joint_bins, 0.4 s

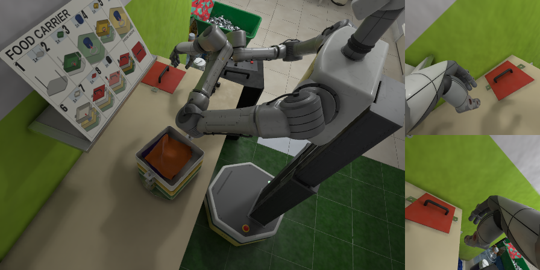R joints 23 41 -43 115 -1 -68 61, 646 -220 991, 30 0 -95, 95 0 30, 39, tips 14 23 134, 25 78 136, 7 78 135, -11 78 132. L joints 48 15 -54 108 8 -110 77, 628 -1 1069, 8 2 -100, -97 -21 -8, 29, tips 15 -28 134, 25 -73 135, 7 -74 135, -11 -74 132. Torso joints 860. Base. Camera 161 736 1817, 20 -52 -83, -83 -54 14

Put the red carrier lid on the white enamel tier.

128 127 127 129 127 126 128 96 128 128 128 128 128 128 128 128 128 128 128 128 127 129 128 130 128 128 128 73 128 128 128 128 128 128 128 128 128 128 128 128 128 159 109 111
